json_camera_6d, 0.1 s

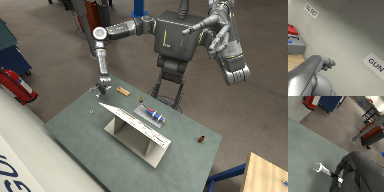R -323 -26 1062, 3 62 78, -67 -57 48, 0, tips 18 35 107, 19 55 106, 6 44 64, -10 42 58, -21 41 53. L 166 -172 416, -84 55 -5, -47 -67 57, 96, tips 15 12 123, 21 -106 124, 4 -106 125, -13 -107 122, -28 -104 102. Base. Camera 878, 1 -62 -79
{"right": {"position": [-0.323, -0.026, 1.062], "rotation": [-0.739, 0.544, -0.398, -0.673, -0.566, 0.475], "gripper": 0.000, "thumb": [0.018, 0.035, 0.107], "index": [0.019, 0.055, 0.106], "middle": [0.006, 0.044, 0.064], "ring": [-0.010, 0.042, 0.058], "little": [-0.021, 0.041, 0.053]}, "left": {"position": [0.166, -0.172, 0.416], "rotation": [-0.282, -0.502, -0.818, -0.472, -0.669, 0.574], "gripper": 0.096, "thumb": [0.015, 0.012, 0.123], "index": [0.021, -0.106, 0.124], "middle": [0.004, -0.106, 0.125], "ring": [-0.013, -0.107, 0.122], "little": [-0.028, -0.104, 0.102]}, "base": [0.000, 0.000, 0.000]}

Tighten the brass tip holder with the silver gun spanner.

{"right": {"position": [-0.347, -0.010, 1.091], "rotation": [-0.849, 0.428, -0.310, -0.528, -0.657, 0.538], "gripper": 0.000, "thumb": [0.018, 0.039, 0.105], "index": [0.020, 0.052, 0.105], "middle": [0.006, 0.044, 0.065], "ring": [-0.010, 0.042, 0.058], "little": [-0.021, 0.041, 0.053]}, "left": {"position": [0.166, -0.172, 0.416], "rotation": [-0.282, -0.501, -0.818, -0.472, -0.670, 0.573], "gripper": 0.096, "thumb": [0.015, 0.012, 0.123], "index": [0.021, -0.106, 0.124], "middle": [0.004, -0.106, 0.125], "ring": [-0.013, -0.107, 0.122], "little": [-0.028, -0.104, 0.102]}, "base": [0.000, 0.000, 0.000]}
